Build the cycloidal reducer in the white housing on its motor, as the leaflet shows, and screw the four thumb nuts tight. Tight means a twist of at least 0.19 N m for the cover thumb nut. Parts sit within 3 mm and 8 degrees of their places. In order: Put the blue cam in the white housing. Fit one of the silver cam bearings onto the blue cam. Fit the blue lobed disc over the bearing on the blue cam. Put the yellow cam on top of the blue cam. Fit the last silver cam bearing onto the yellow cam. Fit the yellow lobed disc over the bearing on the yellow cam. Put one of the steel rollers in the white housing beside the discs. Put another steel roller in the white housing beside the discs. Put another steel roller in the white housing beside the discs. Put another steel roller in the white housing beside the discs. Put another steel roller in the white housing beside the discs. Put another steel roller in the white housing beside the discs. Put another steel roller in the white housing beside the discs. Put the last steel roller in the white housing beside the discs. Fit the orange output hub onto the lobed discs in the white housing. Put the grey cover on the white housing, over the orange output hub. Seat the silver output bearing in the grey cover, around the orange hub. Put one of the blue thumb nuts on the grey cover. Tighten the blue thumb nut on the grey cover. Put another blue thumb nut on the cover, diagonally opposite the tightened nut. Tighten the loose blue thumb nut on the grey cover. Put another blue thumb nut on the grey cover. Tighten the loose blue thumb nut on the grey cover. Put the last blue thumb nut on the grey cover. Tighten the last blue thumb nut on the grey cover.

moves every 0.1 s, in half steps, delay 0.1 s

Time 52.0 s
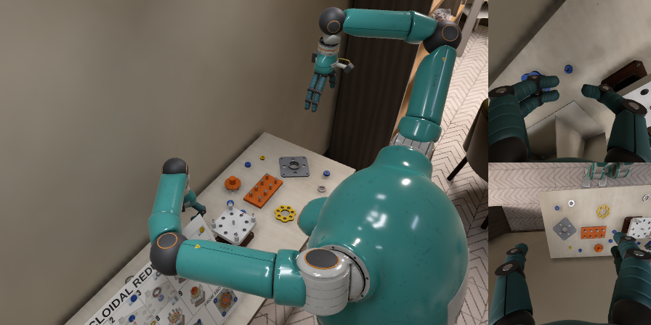C543 R560670511500600501441501419126t500425646i512574647m488574647e634622500 L449747448501600501598499521029t500524630i512478631m488478631e458681375

Le499472503
L500498500e499452507
Le500446509
L497498499e502446512
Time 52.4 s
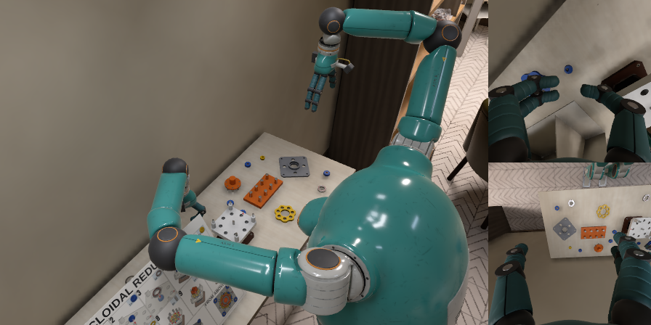C543 R560670511500600501441501419126t500425646i512574647m488574647e634622500 L450747448501600501598499521028t500524630i512478631m488478631e458673376

Le506448515
L497498499501500502500e510448517
Le513448518
L499498498e515452522
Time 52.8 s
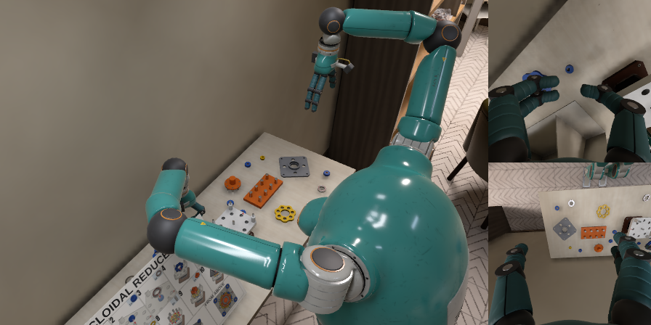C543 R560670511500600501441501419126t500425646i512574647m488574647e634622500 L450747448501600501598499521028t500524630i512478631m488478631e459661380

Le516456523
Le519456526
L498500501e521460529
Le523460528
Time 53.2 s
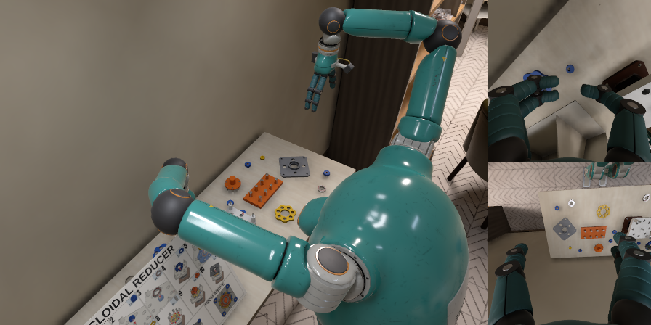C543 R560671511500600501441501419126t500425646i512574647m488574647e634622500 L450747448501600501598499521028t500524630i512478631m488478631e464652385

L499500498e524464530
L497498499e524470526
hold
L500498500
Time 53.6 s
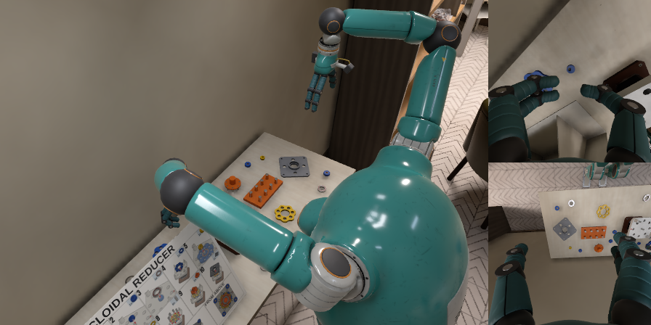C543 R560670511500600501441501419126t500425646i512574647m488574647e634622500 L449747448501600501598499521028t500524630i512478631m488478631e468646390

L501502497498500501500
L500500500
hold
L500508500
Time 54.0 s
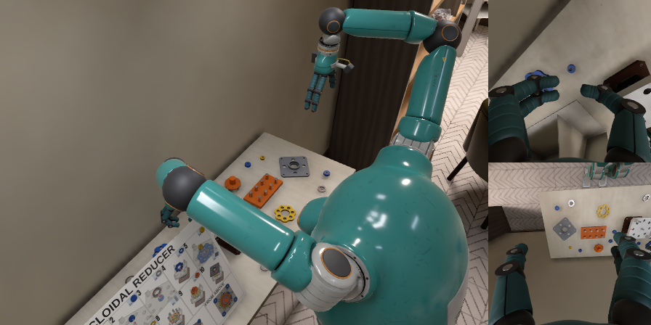C543 R560670511500600501441501419126t500425646i512574647m488574647e634622500 L450747448501600500598499521028t500524630i512478631m488478631e468646390

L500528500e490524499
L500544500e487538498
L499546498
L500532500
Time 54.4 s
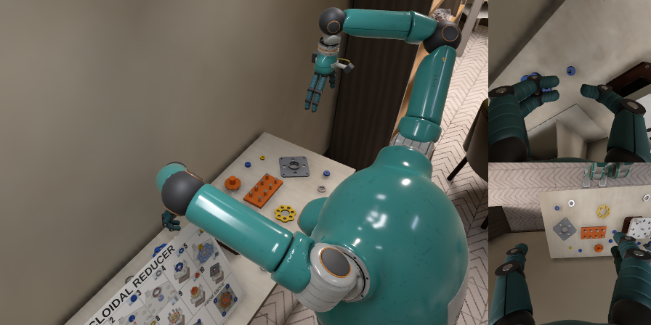C543 R560671511500600501441501419126t500425646i512574647m488574647e634622500 L449754447501600500598499521028t500524630i512478631m488478631e466652390

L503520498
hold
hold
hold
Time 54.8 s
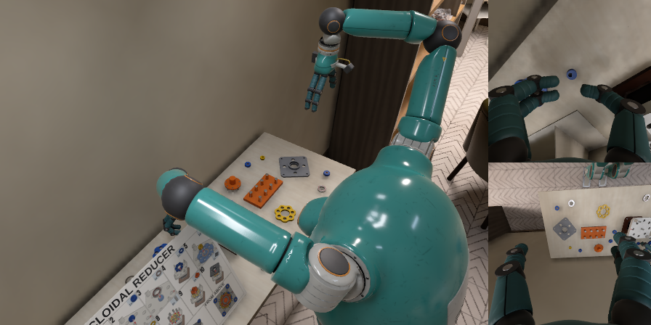C543 R560670511500600501441501419126t500425646i512574647m488574647e634622500 L450757447501600500598499521028t500524630i512478631m488478631e466653391

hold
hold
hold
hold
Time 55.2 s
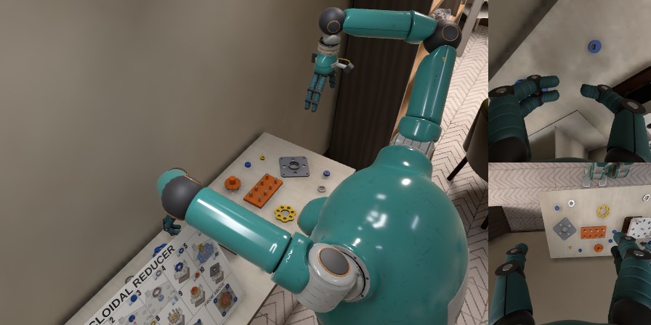C543 R560670511500600501441501419126t500425646i512574647m488574647e634622500 L450757447501600500598499521028t500524630i512478631m488478631e466653391

hold
L500496500
L500476500
L500452500
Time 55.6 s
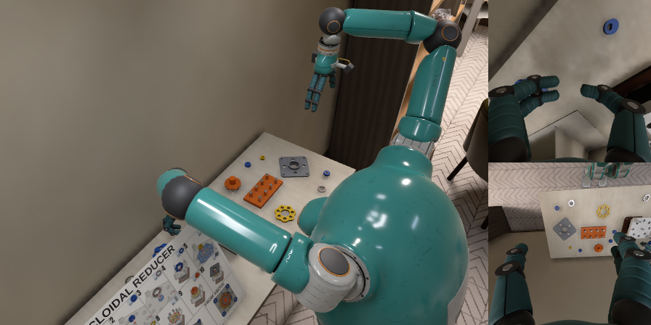C543 R560671511500600501441501419126t500425646i512574647m488574647e634622500 L450756447501600500598499521028t500524630i512478631m488478631e466652390

L500434500
L499426498
L500434500
L498452501
